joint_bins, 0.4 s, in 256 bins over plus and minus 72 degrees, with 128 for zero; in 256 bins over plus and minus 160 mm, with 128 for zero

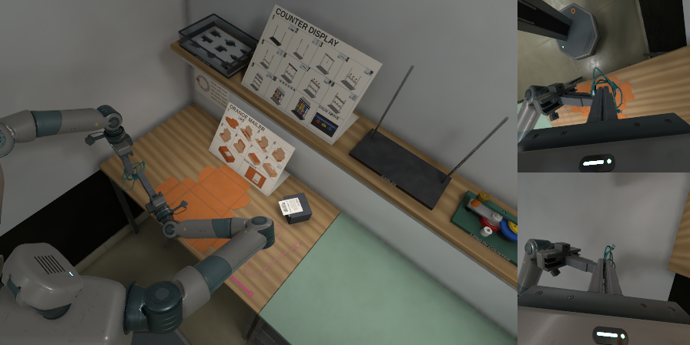R joints 68 46 -104 128 -58 -57 26, 611 -56 1142, 78 58 24, 19 14 -97, 5. L joints 124 4 -132 79 -32 66 173, 617 -18 1156, -16 -12 -98, 79 59 -20, 1. Torso joints 790. Base. Camera -154 -392 2308, 57 -10 -82, -1 -99 11

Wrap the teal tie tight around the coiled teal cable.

128 128 128 128 128 128 128 0 129 127 126 129 130 127 127 0 127 128 128 128
